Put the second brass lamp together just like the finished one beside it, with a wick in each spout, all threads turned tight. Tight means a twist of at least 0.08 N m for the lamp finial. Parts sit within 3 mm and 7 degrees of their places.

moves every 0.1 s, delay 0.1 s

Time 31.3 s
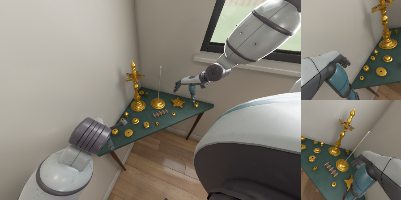C546 R557621381500600500434500575119t521486652i530630654m506630655e604463329 L443628310500600500566500425119t521513652i530370654m506370654e400633213 E459546

hold
R499500500
R496500500499499500500
R491500500498498500500
R486499500497497501500e512508499
R481498500496496501500e519512497
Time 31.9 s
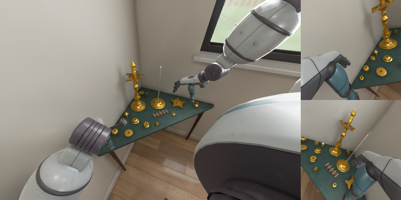C546 R555621381500600499433501574119t521486652i530630654m506630655e605464330 L443628310500600500566500425119t521513652i530370654m506370654e400633213 E459546

R475496499495494502500e521515498
R471493499494493502500e521517498
R468488500494492501500e524520498
R466485499494491501500e526524498
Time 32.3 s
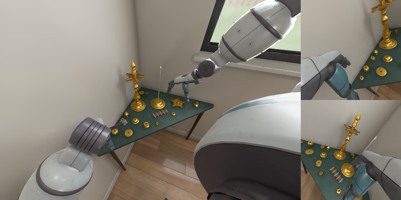C546 R544619380499600491427505568119t521486652i530630654m506630655e612469329 L443628310500600500566500425119t521513652i530370654m506370654e400633213 E459546

R465479499494490502500
R466475498494489502500
R469469499495489501500e524530500
R472466498496489500500e522531501
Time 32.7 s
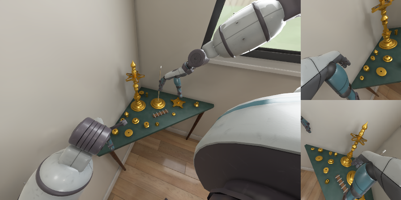C546 R530611379500598482417510556119t521486652i530630654m506630655e623480329 L443628310500600500566500425119t521513652i530370654m506370654e400633213 E459546

R475463497497489500500e520531502
R480461497497489501500e518531502
R485461497498489500500e514530503
R489464497498490500500e511528504
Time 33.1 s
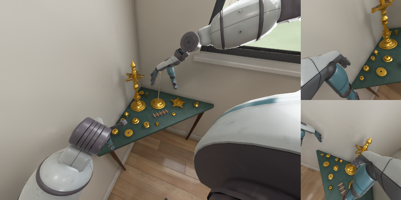C546 R519595378503597477409512540119t521486652i530630654m506630654e631492329 L443628310500600500566500425119t521513652i530370654m506370654e400633213 E459546

R493466498499492500500e509525504
R496469498499493499500e507522504
R498475498499494499500e504518504
R499481498499496499500e503514503
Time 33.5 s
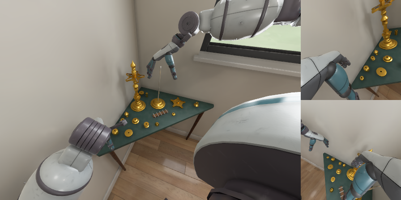C546 R516580376507597477405513528119t521486652i530630654m506630654e635503331 L443628310500600500566500425119t521513652i530370654m506370654e400633213 E459546

R500486498500497500500e502509502
R500494499e500505502
R500498500e500502501
hold
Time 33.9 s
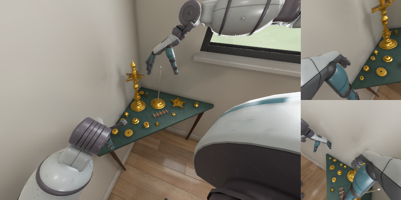C546 R516574376508597477404513523119t521486652i530630654m506630654e636507332 L443628310500600500566500425119t521513652i530370654m506370654e400633213 E459546

hold
hold
hold
R501497501501501500500
R502491503502502500500
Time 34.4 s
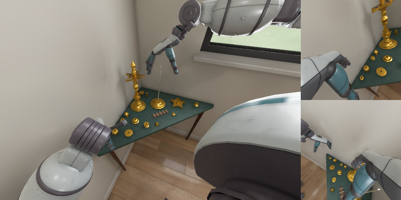C546 R516574376508597477404514523119t521486652i530630654m506630654e636507332 L443629310500600500566500425119t521513652i530370654m506370654e400633213 E459546

R504483506504504500500e503492492
R506476508505507500500e506490488
R508470509506508501500e507486484
R510466510507509501500e509483480
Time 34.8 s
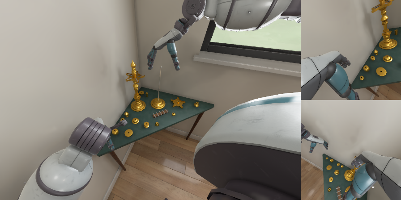C546 R517567378507598482405512530119t521486652i530630654m506630654e638504328 L443628310500600499566499425119t521513652i530370654m506370654e400633212 E459546

R511465509508510502500e509484478
R512466508508510502500e510486477
R512469507507509502500e509489479
R511474506505507502500e508492482
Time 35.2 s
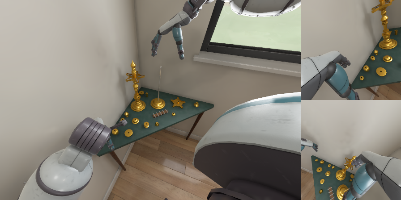C546 R522552383502600492411505544119t521486652i530630654m506630654e642497319 L443629310500600500566500425119t521513652i530370654m506370654e400633213 E459546

R509481504504505502500e506494486
R505488503502504501500e504496491
R502495501
R500500501500500500500
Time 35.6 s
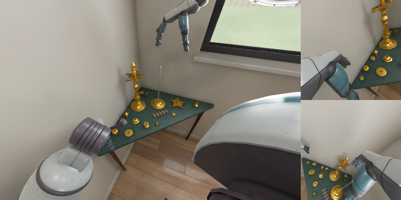C546 R525543385499600498415500552119t521486652i530630654m506630654e644495313 L443628310500600500566500425119t521513652i530370654m506370654e400633213 E459546

hold
hold
hold
R502497503499502501500
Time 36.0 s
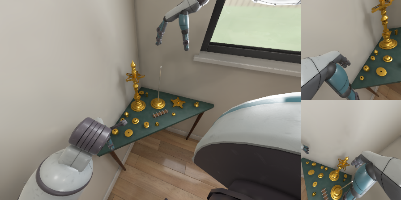C546 R525543385499600498415500552119t521486652i530630654m506630654e644495313 L443628310500600500566500425119t521513652i530370654m506370654e400633212 E459546

R507492513495506503500
R512487522492509506500e502512506
R513487523491509507500e502515508
R509492515494506505500e501509505
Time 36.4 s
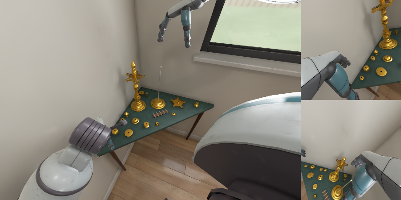C546 R528540390494599492419500559119t521486652i530630654m506630654e645497314 L443628310500600500566500425119t521513652i530370654m506370654e400633213 E459546

R504497506
hold
R499499498500500499500
hold
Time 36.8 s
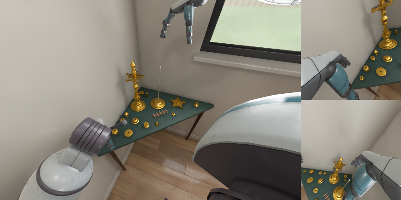C546 R530538394488598487422500563119t521486652i530630654m506630654e645499315 L443629310500600500566500425119t521513652i530370654m506370654e400633212 E459546

R500500500
R500496495499499501500
R499490486499497501500
R498489483499496501500
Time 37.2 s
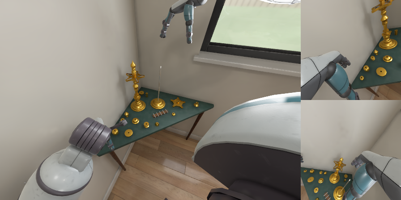C546 R530537392489598486422500563119t521486652i530630654m506630654e645499315 L443629310500600499566500425119t521513652i530370654m506370654e400633212 E459546

R499493489
hold
hold
hold
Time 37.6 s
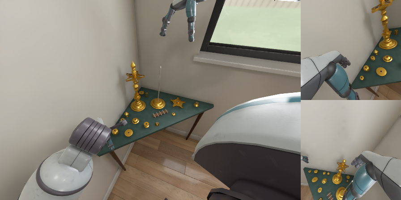C546 R529534388488598485420500560119t521486652i530630654m506630654e646500314 L443629310500600500566500425119t521513652i530370654m506370654e400633213 E459546

hold
R500499501
R503499505501501499500e500503502
R506500510503503498500e500503501
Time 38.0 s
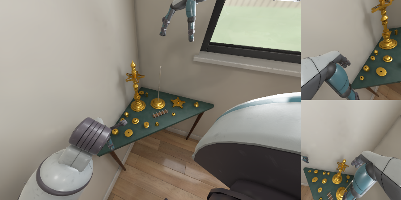C546 R529534388488598484420500560119t521486652i530630654m506630654e646500314 L443629310500600500566500425119t521513652i530370654m506370654e400633212 E459546

R506501510503503498500e500501500
Re500501500
hold
hold
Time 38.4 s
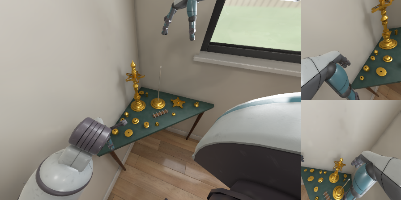C546 R532534391490599488422500562119t521486652i530630654m506630654e646500314 L443628310500600500566500425119t521513652i530370654m506370654e400633213 E459546

hold
R501499500499500500500
R502497498498500501500
R502495495497499503500e502499496
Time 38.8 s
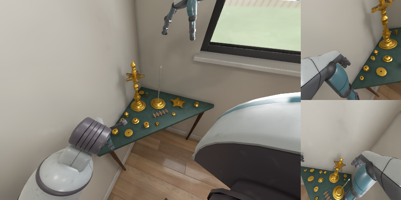C546 R532534391490599487422500562119t521486652i530630654m506630654e646500314 L443628310500600500566500425119t521513652i530370654m506370654e400633213 E459546

R501496495497499503500e502498496
R501498497
hold
hold
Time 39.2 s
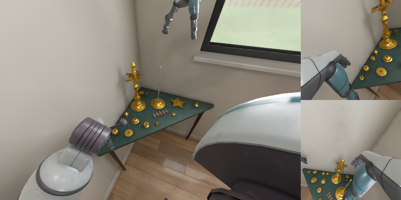C546 R532532390487598484421500562119t521486652i530630654m506630654e647500313 L443628310500600500566500425119t521513652i530370654m506370654e400633213 E459546

hold
R500499501
R501498503
R502498504501500499500
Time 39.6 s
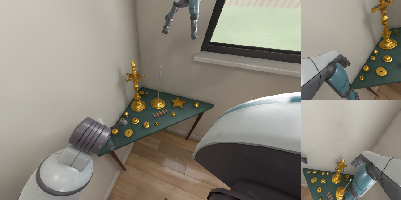C546 R532532390487598484421500562119t521486652i530630654m506630654e647500313 L443628310500600500566500425119t521513652i530370654m506370654e400633213 E459546

R501499504
hold
hold
hold
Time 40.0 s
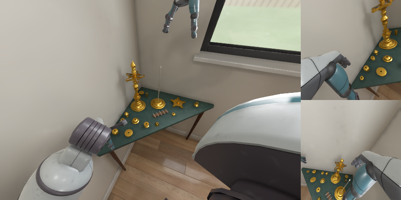C546 R533532391488598485421500562119t521486652i530630654m506630654e646500314 L443628310500600500566500425119t521513652i530370654m506370654e400633213 E459546

R500500499500501500500
R498501495500502500500
R493503489501505499500
R491504486501506499500e502491491
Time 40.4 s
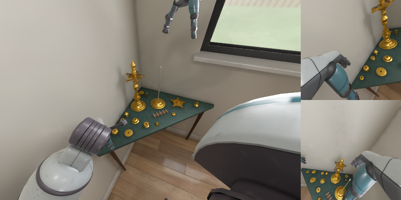C546 R532532390488598485423500564119t521486652i530630654m506630654e646499313 L443628310500600499566500425119t521513652i530370654m506370654e400633212 E459546

R493503489
hold
hold
hold
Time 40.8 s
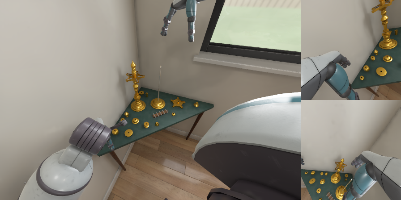C546 R529533386488598486426500567119t521486652i530630654m506630654e647497311 L443629310500600500566500425119t521513652i530370654m506370654e400633213 E459546

hold
R500500500
R501501505500499500500
R501503511501497500500
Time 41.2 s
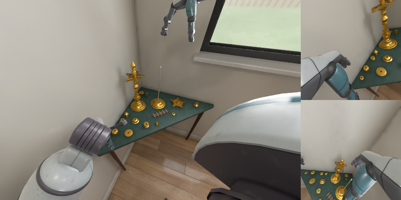C546 R530534387488598486426500567119t521486652i530630654m506630654e647497311 L443629310500600500566500425119t521513652i530370654m506370654e400633213 E459546

R501503512501496500500
R501502508
hold
hold
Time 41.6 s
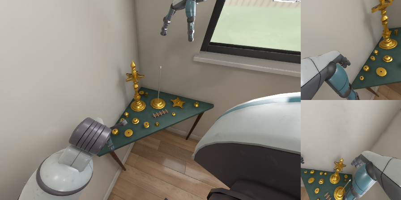C546 R530535391488598486423500564119t521486652i530630654m506630654e646501314 L443629310500600499566500425119t521513652i530370654m506370654e400633212 E459546

hold
hold
hold
hold
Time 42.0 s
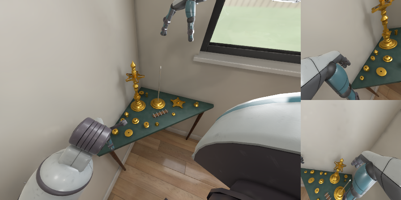C546 R530534391488598487423500564119t521486652i530630654m506630654e646501314 L443629310500600500566500425119t521513652i530370654m506370654e400633213 E459546

hold
R500500500
hold
hold
R496508497499498499500
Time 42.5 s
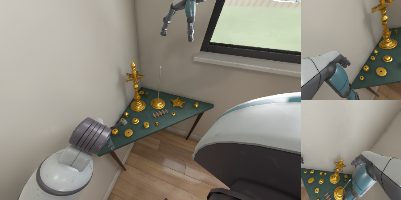C546 R530535391488598487423500564119t521486652i530630654m506630654e646501314 L443629310500600500566500425119t521513652i530370654m506370654e400633213 E459546

R490518492499496498500
R482530487499493498500e495505510
R477538483499491497500
R474543481499490496500
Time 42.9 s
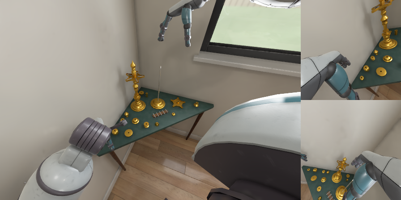C546 R526542387491599485419502559119t521486652i530630654m506630654e645502317 L443629310500600500566500425119t521513652i530370654m506370654e400633213 E459546

R474544481499490496500
R473546480499490497500
R473545480499490497500
R475542481499490497500
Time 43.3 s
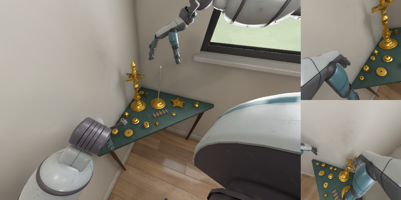C546 R515561379500599483412508546119t521486652i530630654m506630654e641510327 L443628310500600500566500425119t521513652i530370654m506370654e400633213 E459546

R476539482499490497500
R480534485500492497500
R485527489500495498500
R488521490500495499500e484567516
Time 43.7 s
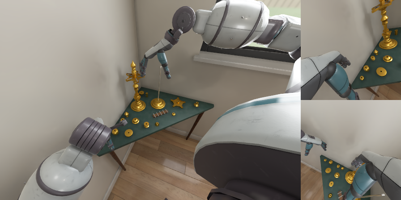C546 R505578371507598482407513533119t521486652i530630654m506630654e634531339 L443628310500600499566500425119t521513652i530370654m506370654e400633213 E459546

R488521490500495498500e481555514
R484526488500494497500e476552514
R477535483500492497500
R474544480500490496500
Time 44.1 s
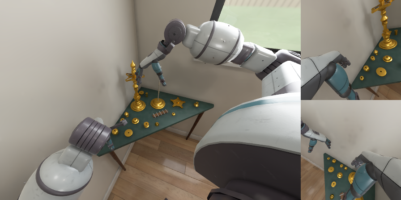C546 R500588366511598483405515526119t521486652i530630654m506630654e626556346 L443628310500600500566500425119t521513652i530370654m506370654e399633213 E459546

R474544480501490496500
R477537483501491496500
R483527486500493497500
R490516492500496499500
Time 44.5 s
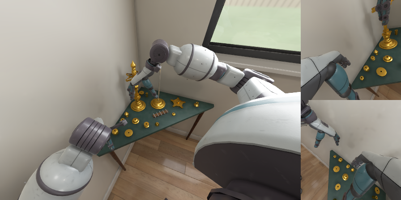C546 R490606358519597485403521512119t521486652i530630654m506630654e613577350 L443629310500600499566500425119t521513652i530370654m506370654e400633212 E459546

R497507497
hold
hold
hold
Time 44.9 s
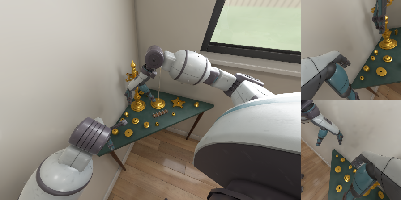C546 R487610356521597486403522509119t521486652i530630654m506630654e609581351 L443628310500600500566500425119t521513652i530370654m506370654e400633213 E459546

Re498507498
Re493519496
Re489528493
Re487532492
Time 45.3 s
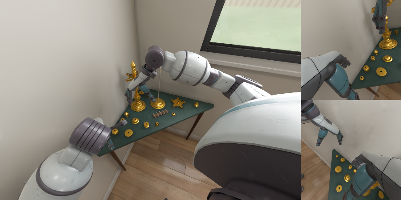C546 R487610356521597486403522509119t521486652i530630654m506630654e609584350 L443628310500600500566500425119t521513652i530370654m506370654e400633213 E459546

Re484532491
Re482533491
R500500500e480533490
Re478534489
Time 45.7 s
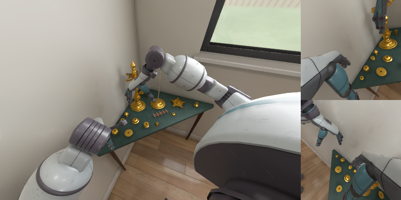C546 R487610356520597486403521509119t521486652i530630654m506630654e602598346 L443628310500600500566500425119t521513652i530370654m506370654e400633213 E459546

Re476532489
Re474531489
Re475528489
Re483517494
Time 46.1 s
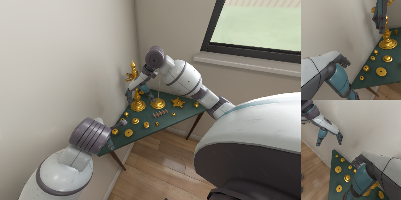C546 R487610356520597486403521509119t521486652i530630654m506630654e593613340 L443628310500600500566500425119t521513652i530370654m506370654e400633213 E459546

hold
hold
hold
hold
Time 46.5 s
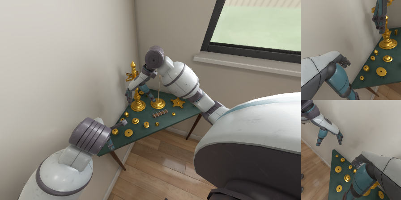C546 R487610356521597486403522509119t521486652i530630654m506630654e589617338 L443628310500600500566500425119t521513652i530370654m506370654e400633213 E459546

R500498500e503495501 L500498500
R500490501501500500500e513477506 L499490501e509497498
R500479501501500501500e522456510 L499480501501500501500e523497495
R500472500501500501500e523446510 L500473501e534497494
